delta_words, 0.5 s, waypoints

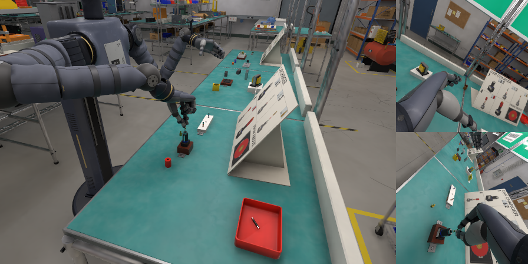R -35 367 676, 28 96 -7, 54 -10 84, 0, tips 15 37 124, 16 53 126, 7 44 64, -10 42 58, -22 41 52. L 77 238 1181, 21 40 -90, -98 2 -21, 96, tips 15 12 123, 21 -106 124, 4 -106 125, -13 -107 122, -28 -104 102. Base. Camera 1284, 1 51 86, 100 -3 0

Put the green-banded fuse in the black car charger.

R left 1 down 3 away 1 tipaway 0t501509497i501491497m500500500r500500500l501499501 L right 0 B500500500
